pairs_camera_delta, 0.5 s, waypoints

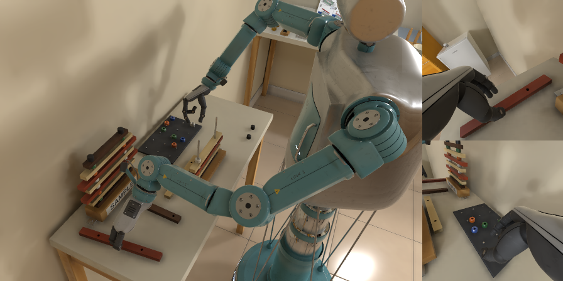R -67 -83 1367, 0 98 18, -99 3 -13, 19, tips 15 23 124, 15 70 125, 6 43 74. L -248 262 967, -29 68 67, 30 -60 74, 34, tips 15 -23 124, 21 -71 126, 4 -71 125. Camera 892, 6 -76 -65

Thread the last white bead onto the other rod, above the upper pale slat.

R: position x=-3 y=-19 z=+52 rotation rx=+0.4 ry=-1.3 rz=-1.7 grip=+1 thumb thumb_x=+0 thumb_y=+0 thumb_z=+0 index index_x=+0 index_y=+0 index_z=+0 middle middle_x=+0 middle_y=+0 middle_z=+0 | L: position x=+0 y=+0 z=+0 thumb thumb_x=+1 thumb_y=+0 thumb_z=+0 index index_x=+0 index_y=+0 index_z=+0
